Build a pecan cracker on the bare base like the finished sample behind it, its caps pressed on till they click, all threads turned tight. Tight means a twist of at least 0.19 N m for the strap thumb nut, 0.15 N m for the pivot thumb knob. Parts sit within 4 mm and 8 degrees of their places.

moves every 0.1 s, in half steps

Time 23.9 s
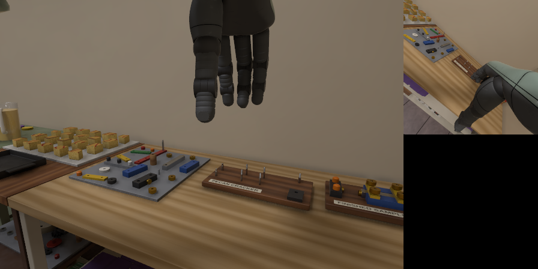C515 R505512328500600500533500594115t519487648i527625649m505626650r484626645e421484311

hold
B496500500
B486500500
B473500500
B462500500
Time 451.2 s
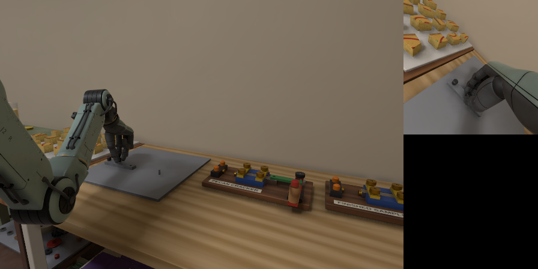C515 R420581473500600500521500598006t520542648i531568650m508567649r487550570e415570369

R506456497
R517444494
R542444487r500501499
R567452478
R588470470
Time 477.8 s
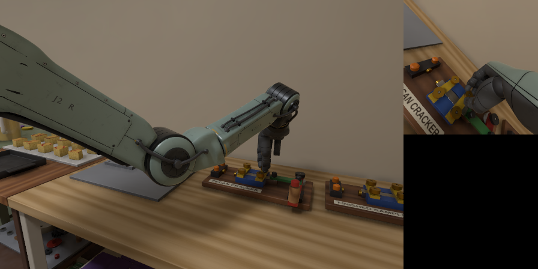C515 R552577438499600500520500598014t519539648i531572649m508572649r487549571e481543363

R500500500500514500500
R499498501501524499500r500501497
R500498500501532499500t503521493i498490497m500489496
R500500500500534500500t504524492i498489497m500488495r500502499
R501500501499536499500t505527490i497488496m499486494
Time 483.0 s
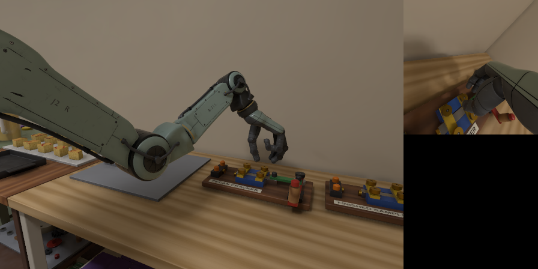C515 R552569439500600500600500509033t519531648i531582650m508582650r487549580e467546376

R500500497500446500500
R500500500500444500500
R500500500501446501500
R500500500501446501500
R501500499501448499500
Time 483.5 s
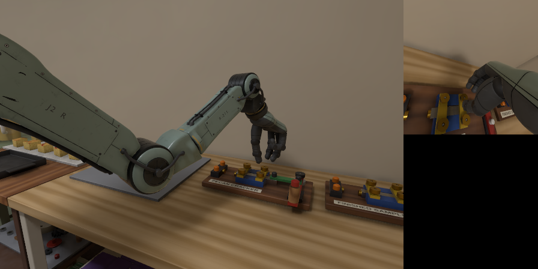C515 R552569439500600499582500558033t519531648i531582650m508582650r487549580e470550369

R501500499503454500500
R500502500501466501500
R500504500501480501500
R500508500500490500500
R500510500
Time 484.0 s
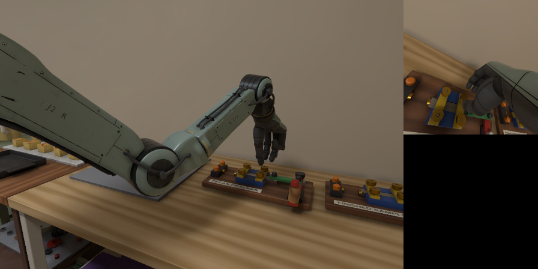C515 R552571439501600500566500575033t519531648i531582650m508582650r487549580e473549366

R500510500
R500508500
hold
hold
hold
R499506499
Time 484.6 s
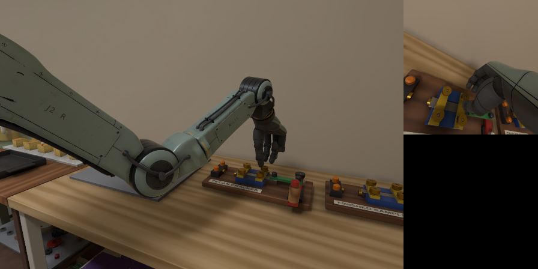C515 R552572439501600500566500575033t519531648i531582650m508582650r487549580e472550365

R500514500
R500518500
R500518500
R500514500
R500510500
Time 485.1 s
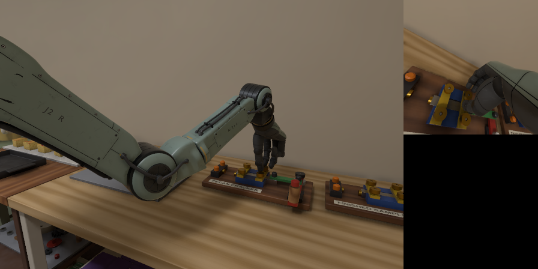C515 R552576438500600500566500575033t519531648i531582650m508582650r487549580e471551365

hold
hold
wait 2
Ri500499500m500498500
Rt500504500i500496500m500495500
Rm500495500
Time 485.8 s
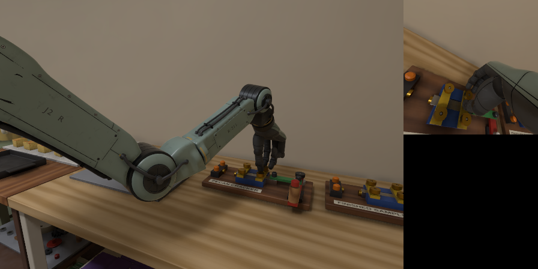C515 R552577438500600500566500575028t520533648i531580650m508579650r487549580e471551365

Ri500496500m500495500
Rt500503500i500496500m500495500
Rt500503500i500496500m500495500
Rt500503500i500496500m500495500
Rt500503500i500495500m500500499
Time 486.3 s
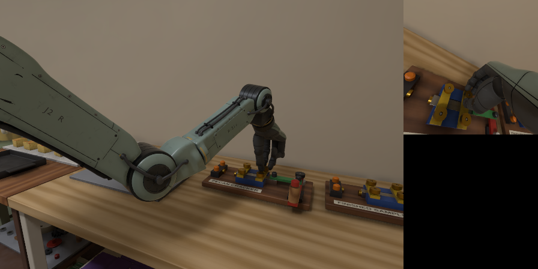C515 R552577439501600500566500575019t520536648i531574650m508573651r487549580e471551365

Rt500499500i500495500
Rt499500500i499500500m500498499
Rt501511497i499496498m500492498r500500499
Rt502520494i498491497m500489496r500500496
Rt502521493i498490496m500489495
Rr500500496
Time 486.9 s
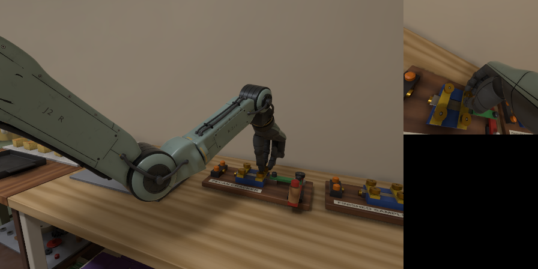C515 R552577438500600500566500575014t520538648i531571650m508572650r487549576e471551365

Rm499489496r500500497
Rr500500497
Rt502521493i498490497m499489495r500501497
R500498500500502500500t502522493m500489495r500501497
R500498500500510500500i498489497m500488495r500501497
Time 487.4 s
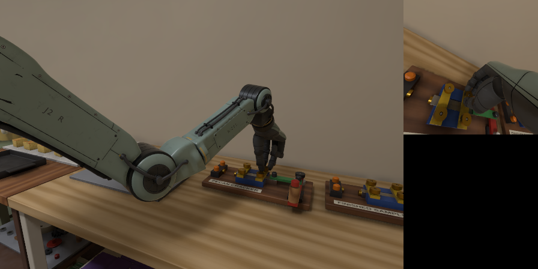C515 R552577439501600500567500575014t520539648i530571650m507571650r487549571e471551365

R500498500500518500500t502523492i498489496r500501497
R500498500500528500500
R500500500500534500500t503524492m499487494r500501498
R500500500500536500500t504526491i498489496r500501499
R501498499500536500500t506528490i498488496m500485493
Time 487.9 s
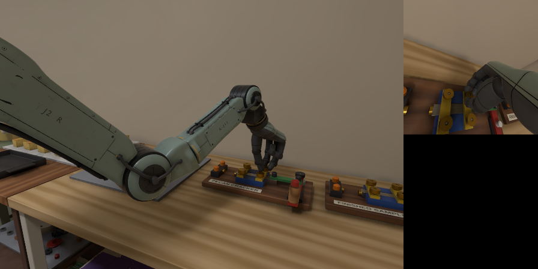C515 R552577439500600500584500555013t516539648i531570649m507572650r487551568e468552367

R501498499500536500500t508528490
R501498499500536500500
R501498499499538501500t511528490m498483492
R501500499497538500500
R501500496499538499500t514528490i497491496
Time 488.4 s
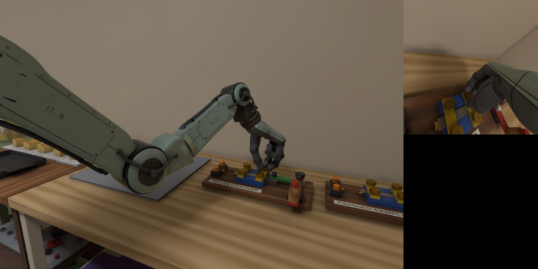C515 R552577439500600500597500523012t512539647i531568649m508573650r487551568e466551372

R501498496500538500500
R501498496499538501500t517528490
R501500496499538501500
R500498494500538500500
R500498494499538499500t519529489m500482491
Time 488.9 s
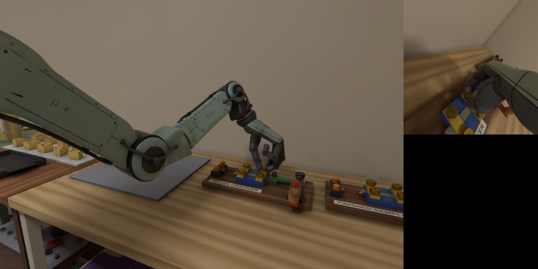C515 R552577438500600500599500489011t513539648i531571649m507568648r487551568e466547377

R499500504500534500500i497486494m500489494
R500500506499530501500i497484494m500492496
R500500506499524501500
R499500507500518500500t518528489
R500500506
